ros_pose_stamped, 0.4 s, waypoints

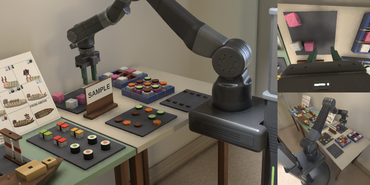R 710 115 91, 0 0 -100, 10 -99 0, 46. Base. Camera -763 1358 800, 64 -67 -38, -74 -67 -6
pose: {position: {x: 0.7101, y: 0.1154, z: 0.0910}, orientation: {x: 0.999, y: 0.052, z: 0.001, w: 0.002}}
gripper: {position: 0.0463}
base: {forward: 0.0000, left: 0.0000, turn_left: 0.000}

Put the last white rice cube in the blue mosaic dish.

pose: {position: {x: 0.6975, y: 0.2420, z: 0.0795}, orientation: {x: 0.996, y: 0.088, z: 0.000, w: 0.001}}
base: {forward: 0.0000, left: 0.0001, turn_left: 0.001}
